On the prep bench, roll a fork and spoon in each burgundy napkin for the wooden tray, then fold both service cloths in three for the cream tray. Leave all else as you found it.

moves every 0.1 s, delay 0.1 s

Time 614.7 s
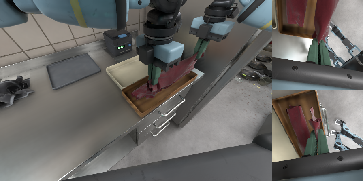C549 R562559347504600496562495422004e612525297 L513559308503600496562495422003e440504280 E489549

hold
hold
hold
hold
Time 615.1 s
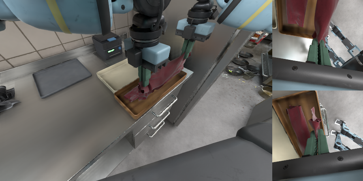C549 R556559350504600496567495426004e608525303 L508559308503600496566495425003e437504276 E486549

hold
R502504499 L502504499
R504509499 L504509499
R505512499 L505512498
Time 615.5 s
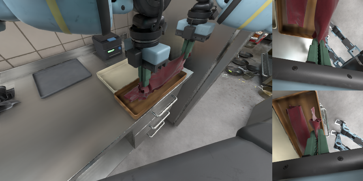C549 R555559350504600496567495426004e609525303 L508559308503600496567495426003e437505276 E486549

R504513498 L505513498
R504514498 L504514499
R503515499 L503516499
R502517500 L502517499
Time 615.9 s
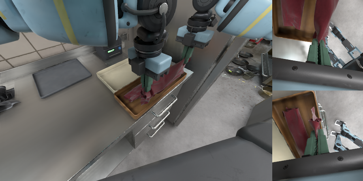C549 R558565349504600496567495426004e611528302 L511566308503600496566495425003e438507278 E486549

R500519501 L501518500
R499517501 L499517501
R498515502 L498515503
R495511506 L494511506
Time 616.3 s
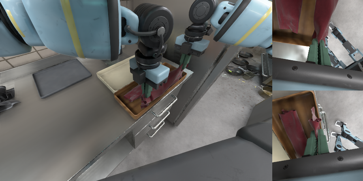C549 R558573350504600496567494426004e612532302 L511573308503600496566495425003e438511279 E486549

R491509510 L490509510
R489509512e489499507 L489509512
R490510511 L490510511
R491509510 L492510509
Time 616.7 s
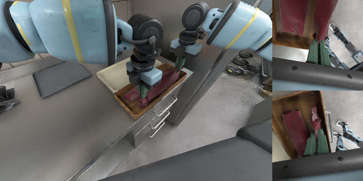C549 R555578353504600496567494426004e609533304 L508578311503600496566495425003e436514280 E486549

R492510509 L492510508
R493511507 L493510508
R494510506500501501500 L494510507
R495508506 L495509505
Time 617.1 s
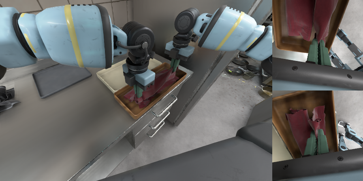C549 R551582357504600496567494426004e605534307 L504582315503600496566495425003e435517281 E486549

R496508505 L496508504
R497507503 L497507504
R497506502 L498506503
R498503502 L499503501
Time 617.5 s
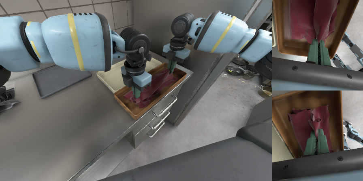C549 R549586359503600496566495425004e603536308 L502586317503600496566495425003e434519282 E486549

hold
hold
hold
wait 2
Le496510502
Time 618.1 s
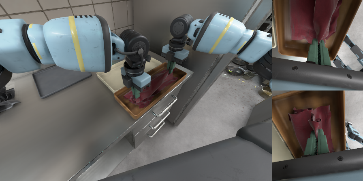C549 R549587360503600496566495425004e602536308 L502587318503600496566495425003e434520282 E486549

L499500500e493520504
Le494524505
Re500500500 L499500500501500500500e496522504
R502500498502500502500 L501500499503500502500e501514503
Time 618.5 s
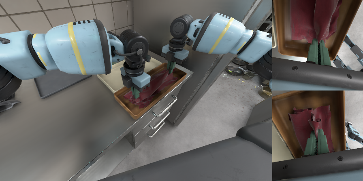C549 R549587360503600496566495425004e602536308 L502588318503600496566495425003e432527283 E486549

R503501496504500504500 L503502498504500504500e504504501
R505502495506500505500 L505502496506500505500
R505503494507500506500 L505502495508500507500
R506505493508501508500 L505505494508500508500
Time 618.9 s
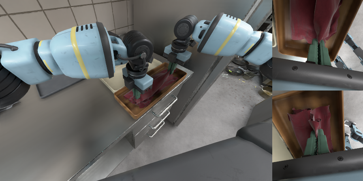C549 R550588359499600502566502425004e607537306 L503588317499600502566503425003e433529284 E486549

R507506493509501509500 L506506493509501508500
R507507493510501509500 L506508493510501508500
R507508493509501508500 L506508494510501508500
R506508494508500507500 L505508495508501507500
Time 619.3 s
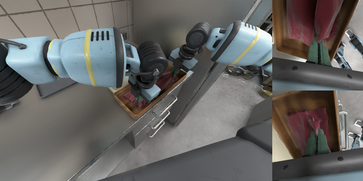C549 R553590355486598516564521426004e619540298 L505590314487598516564521426003e439526284 E486549

R505507495507500507500 L504507495507500506500
R503506496506501506500 L503506496506500505500
R502505497504501504500 L503505497504500504500
R501503498502500502500 L501503499
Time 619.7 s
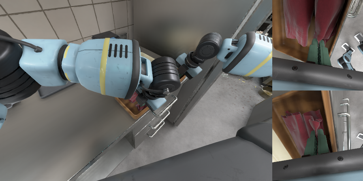C549 R555594353477594527561535429004e627543290 L507594312478594527561535429003e445524284 E486549

L500501500
hold
hold
hold
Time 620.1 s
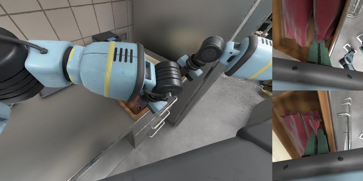C549 R555595353475593528560538430004e629544289 L507594312476593528561537430003e447524284 E486549

R500500501500500500510 L500500500500500500510
R499499501500500500509 L499500501
R498499501 L498499502
R498498502500500500506 L498499502500500500506
R499498503e497495503 L498498502
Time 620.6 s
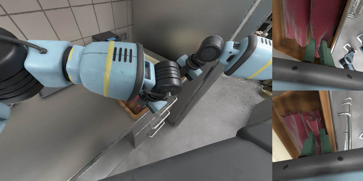C549 R555594353475593528560537429013e628544289 L507594312476593528561537430013e446524284 E486549

R499497502 L498497502
R499496500 L499496501
R500495499 L501495500
R502491498 L502491498
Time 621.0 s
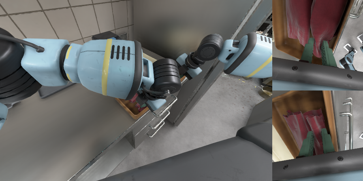C549 R554593354476593528560537429019e628542290 L506593313476593528561537430019e445524283 E486549

R503487497 L503487496
R503485497498499498500 L502485497498500499500
R502484498496499496500 L502484499496499496500
R501481499494499494500 L501480500494499494500
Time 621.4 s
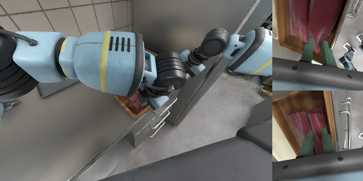C549 R555588353476593527561536429019e628541289 L507588312477593527561536429019e445521283 E486549

R500476500492498493500 L500475499492499494500
R499470499491499492500 L498470499491499493500
R497467499491500491500 L496467499491499492500
R493465500491500491500 L492465500491500492500
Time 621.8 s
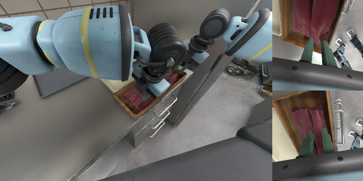C549 R555577352485598516565522427019e622536295 L507577311486598516565522427019e441519282 E486549

R489465501491500492500e471476517 L489465501491500492500
R489468501493500493500e472479515 L488468501492500493500
R490473501494500494500e475484512 L489474500494500495500
R494485500 L495485500497500497500
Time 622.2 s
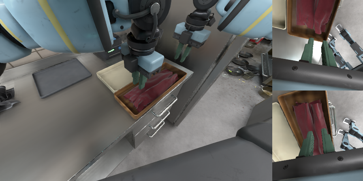C549 R552562352497600503567504426019e610527303 L503562311497600503567504426019e434516281 E486549

R498496500499500499500
R501501500 L501500500
hold
hold
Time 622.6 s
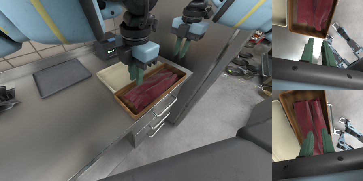C549 R550558353500600500567500426019e606525305 L502558312500600500567500426019e432516280 E486549

B500503503
B500507509
B500511515
B500516521
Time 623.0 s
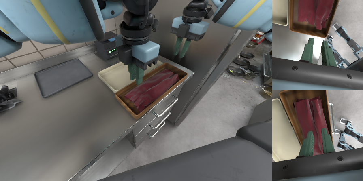C549 R550559353500600500567500426019e605525305 L502558312500600500567500426019e431516280 E486549

B500520527
B500524532
B499528536
B499531540
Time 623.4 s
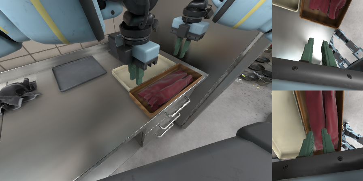C549 R550559353500600500567500426019e605525305 L502558312500600500567500426019e432516280 E486549

B499532543
B499534545
B499536547
B499536548
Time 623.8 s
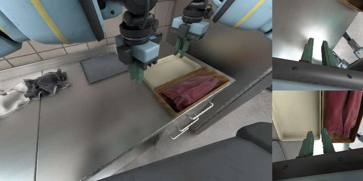C549 R550558353500600500567500426019e606525305 L502558312500600500567500426019e432516280 E486549

B499536548
L500500500 B499536547
B499535546
B499532544
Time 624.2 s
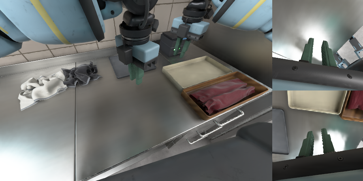C549 R550558353500600500567500426019e606525305 L502558312500600500567500426019e432516280 E486549

B499530540
B499527536
B499524532
B500520527
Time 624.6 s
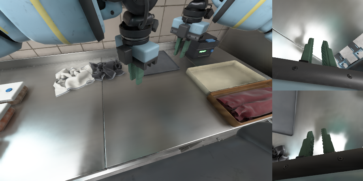C549 R550558353500600500567500426019e606525305 L502558312500600500567500426019e432516280 E486549

B500516521
B500512515
B500507509
hold
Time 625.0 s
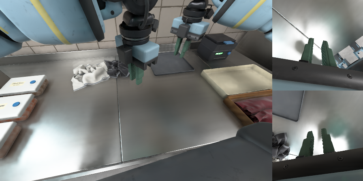C549 R550558353500600500567500426019e605525305 L502558312500600500567500426019e431516280 E486549

hold
hold
hold
hold
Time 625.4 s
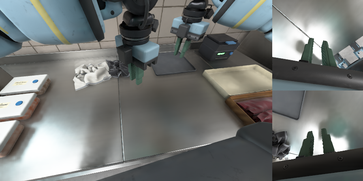C549 R550558353500600500567500426019e606525305 L502558312500600500567500426019e432516280 E486549

E503500
E520497
E545493
E564489
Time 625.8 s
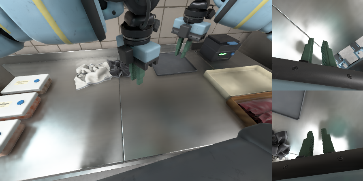C548 R552558352500600500565500424019e607525302 L504558312500600500565500424019e433516282 E487548

E564489
E543493
hold
hold
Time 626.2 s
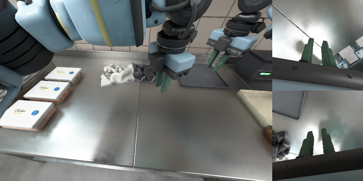C546 R579559336500600500546500411019e621526275 L522559308500600500546500411019e447517296 E500546

hold
hold
hold
hold
R495501502500504500500 L496502503500503500500
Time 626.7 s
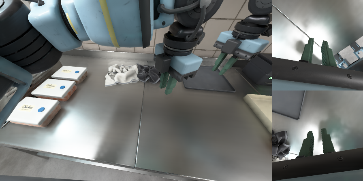C546 R584559332500600500542500409019e623526270 L526559307500600500542500409019e450517298 E503546

R490503503500508501500 L492504507500507501500
R487504504501509501500 L489506509501509501500
R486504505501510501500 L488506510501510501500
R485504505501512502500 L487506510500511501500
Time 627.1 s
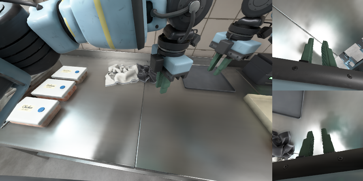C546 R580560333499600501533501406019e621526271 L523561310499600501534501406019e447518299 E503546

R484505505501513502503 L486507511500512501503
R482505506501514502500 L485508513501513501500
R481505507500514502500 L484508513501513502500
R480506507501515502500 L483508514501514502500
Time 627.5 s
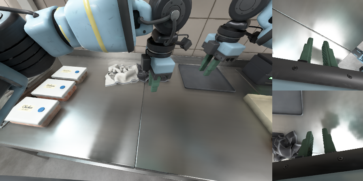C546 R572563336497600503511503401022e618527274 L516564316498600502513502401022e442521300 E503546

R480506507501516502500e491499507 L482508514501515501500
R479506507501516502500e489496508 L481509514501515501500
R478506507501517502503e489498508 L481509515501515502503
R478506507501517502500 L482509516501516502500
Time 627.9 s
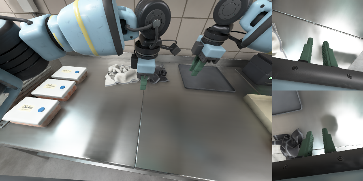C546 R563566340495600505486504401022e614527278 L508568322496600504490504401022e436524301 E503546

R478507508501518502500 L481510516501517502500
R477507509501518502500 L481510516501517502500
R477507508501518502500 L480510517501517502500
R476507508501518502500 L480509516501517501500
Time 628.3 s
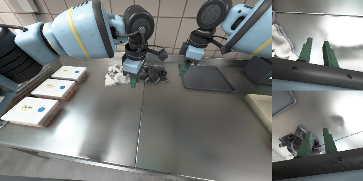C546 R553568343494599508459505409025e608527282 L499572329495600507464504407025e430527301 E503546

R477507508501518502503 L480510516501517501500
R477507508501518503500 L480510517501517502503
R477507508501518503500 L480509517501517502500
R477506508501518502500e482498508 L481509516501516502500
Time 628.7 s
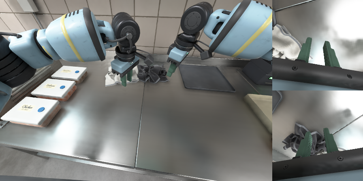C546 R542572347494599512435505424028e601528287 L490577337494599509441504419028e423530301 E503546

R477506508502518502500e483498507 L481510516501516502500
R478506508502518502500e482498507 L481510515501516501500
R479507507501517502500e481502508 L481509515501516501500
R479505507501516502500e481501507 L482508515501516502500
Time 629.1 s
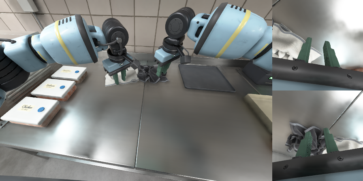C546 R534574350495599515418505442028e593527290 L483580343495599512425504434028e417533300 E503546

R480506507501516502503 L483509515501515502503
R481506507501516502500 L484509514501514501500
R482506506501515502500 L484508513501513501500
R483505506501514502500 L485507512501513502500
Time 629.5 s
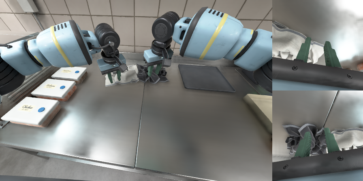C546 R524577354497598518405503467031e584529293 L474585350496599514410502456031e413535299 E503546

R484505506501513501500 L486507511501512502500
R485505505501511501500 L488506511501511501500
R486504505501511501500 L488506510501510501500
R488504505500510501500 L489505509500509501500
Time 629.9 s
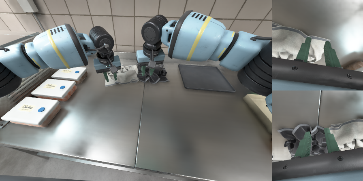C546 R517579356498598520401501486031e577530295 L468588355496599516404501473031e410537298 E503546

R489503503500508501500 L491504507500508501500
R494502502501505501500 L495503504
hold
R500500500
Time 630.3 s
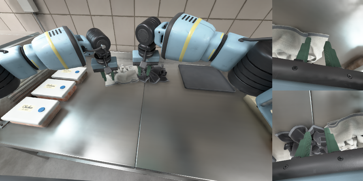C546 R513581358500598521400500497031e571530296 L465590358497599517402500482031e408538298 E503546

hold
hold
hold
L500505501
L499510502499499499500
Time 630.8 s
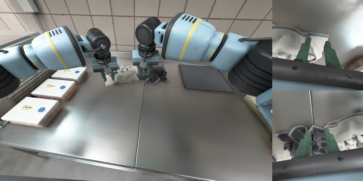C546 R513580358499598521400500497031e571531296 L465590358497599517402500482031e408538298 E503546

L497514503
L497516504499498500500
L497517504499498500500
L497516504499498500500
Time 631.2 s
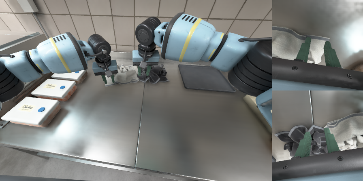C546 R513580358499598521400500497031e571531296 L464596359497599515402500480031e409541298 E503546

L497514503499498500500
L498511503
L498507502
L499503500500500500497
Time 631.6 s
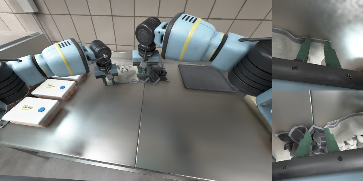C546 R513580358499598521400500497031e571531296 L463601361497599514403500478031e410544299 E503546

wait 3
R500500500
hold
L499503500499500500503
hold
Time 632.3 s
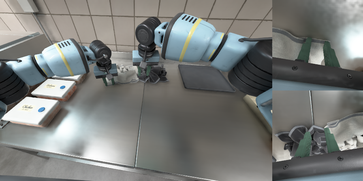C546 R513580358499598521400500497031e571531296 L463601361497599514403500478028e410544299 E503546

hold
L501503500500500500494
L501503500500500500490
L501503500
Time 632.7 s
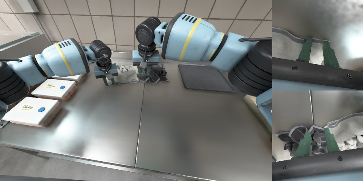C546 R513580358499598521400500497031e571531296 L463601361497599514403500478021e410544299 E503546

L502503500500500500496
hold
L502503500500500500495
L502503501
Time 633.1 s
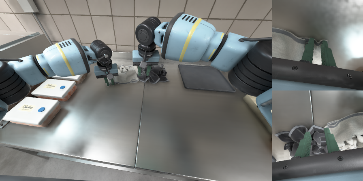C546 R513580358499598521400500497031e571531296 L464601361497599514403500478017e410544299 E503546

L502503501499500500497
L502503500
L502503500500500500497
L502503500
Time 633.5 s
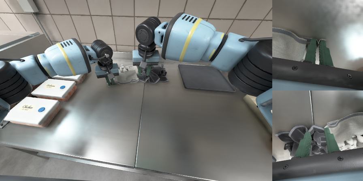C546 R513580358499598521400500497031e571531296 L465601361497599513403500477004e411544299 E503546

L502503500500500500495
L502503500
L502503500
hold
